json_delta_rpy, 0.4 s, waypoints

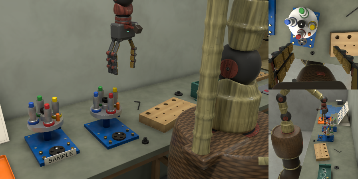R 476 107 289, 1 0 -100, 22 -97 0, 99. Base. Camera -416 675 618, 76 -53 -37, -57 -82 1

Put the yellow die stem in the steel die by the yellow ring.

{"arm": {"position": {"x": -9.6, "y": -1.8, "z": 4.4}, "rotation": {"roll": -0.2, "pitch": 0.6, "yaw": 0.0}}, "base": {"forward": -0.1, "left": 1.1, "turn_left": 0.1}}
